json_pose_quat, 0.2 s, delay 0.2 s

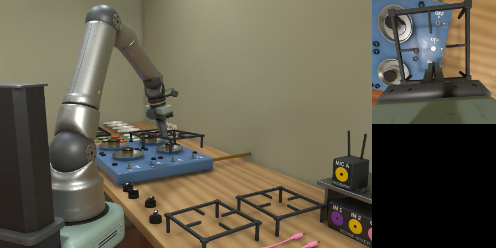R 582 9 1026, 19 -9 -98, -41 -91 0, 5. Base. Camera -657 -598 1307, 91 38 -17, 38 -93 -1
{"arm": {"position": [0.582, 0.009, 1.026], "rotation": [0.022, 0.973, -0.208, 0.101], "gripper": 0.005}, "base": [0.000, 0.000, 0.000]}

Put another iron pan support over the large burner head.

{"arm": {"position": [0.630, 0.120, 1.036], "rotation": [-0.005, 0.994, 0.024, 0.106], "gripper": 0.001}}
